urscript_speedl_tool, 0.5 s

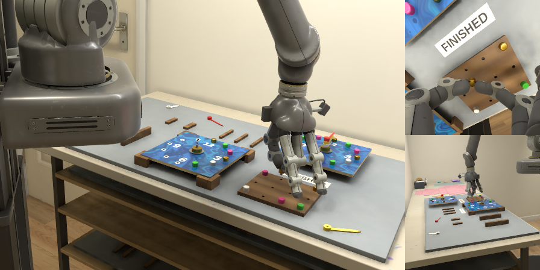R 207 430 913, 0 100 0, 34 0 -94, 6, tips 0 -16 158, 30 112 167, 0 13 160, -30 116 165. Base. Camera 487, 2 36 93, 100 -6 0

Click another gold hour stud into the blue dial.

speedl(in_tool([-0.237, -0.135, -0.028, 0.00, 0.00, 0.15]), a=5)
rq_move(255)
set_thumb([0.000, 0.000, 0.000])
set_index([0.000, 0.000, 0.000])
set_middle([0.000, 0.000, 0.000])
set_ring([0.000, -0.008, 0.003])
set_base([0.000, 0.000, 0.000])
